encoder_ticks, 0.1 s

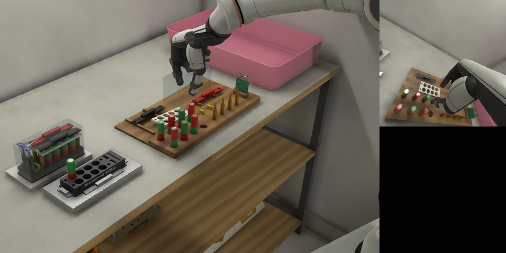R joints -6 15 99 -11 30 -2, 722 84 924, 4 1 -100, 100 4 4, 19, tips 21 38 176, 22 95 178, 8 61 105, -14 57 93, -30 55 84. Torso joints 393. Camera -342 787 1604, 70 -47 -54, -54 -84 4
1982,2221,3178,1923,2391,2028,19,21,38,176,22,95,178,8,61,105,-14,57,93,-30,55,84,393

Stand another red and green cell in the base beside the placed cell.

2002,2246,3190,1933,2348,2031,14,21,43,175,22,90,177,8,61,104,-14,57,92,-30,55,84,393
